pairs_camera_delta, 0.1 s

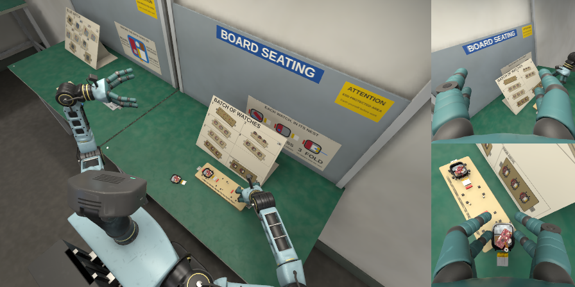R 138 210 1064, -15 0 99, 95 -29 14, 36, tips 19 -26 131, 19 26 131, -19 27 131, -19 -27 131. L -315 -209 892, 97 -15 21, 22 92 -33, 112, tips 19 66 131, 19 -66 131, -19 -66 131, -19 66 131. Base. Camera 1891, 0 -59 -81

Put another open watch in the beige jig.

R: position x=-11 y=-1 z=+4 rotation rx=+0.0 ry=-4.6 rz=-5.3 grip=+1 thumb thumb_x=+0 thumb_y=+0 thumb_z=+0 index index_x=+0 index_y=+0 index_z=-1 middle middle_x=+0 middle_y=-14 middle_z=-4 ring ring_x=+0 ring_y=+14 ring_z=-3 | L: position x=+0 y=+0 z=+0 | base forward=+0 left=+0 turn_left=+0.0
